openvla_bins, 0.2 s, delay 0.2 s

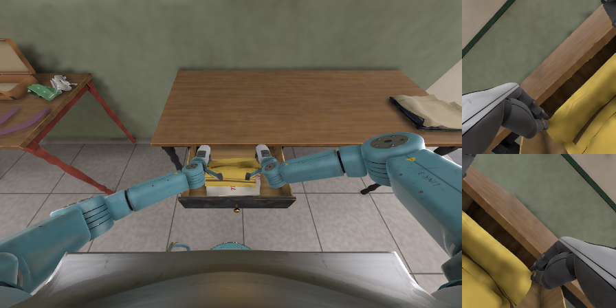R 128 16 731, 0 25 97, -1 -97 25, 0, tips 14 42 123, 22 49 125, 5 42 122. L -109 19 729, 0 25 97, 1 97 -25, 0, tips 14 -37 124, 21 -47 125, 5 -45 123. Base. Head 0 55. Camera 1399, 0 -57 -82

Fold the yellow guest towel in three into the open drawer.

128 139 127 118 128 128 0 128 128 128 128 128 128 128 128 128 128 139 127 118 128 128 0 128 128 128 128 128 128 128 128 128 128 128 128 128 128
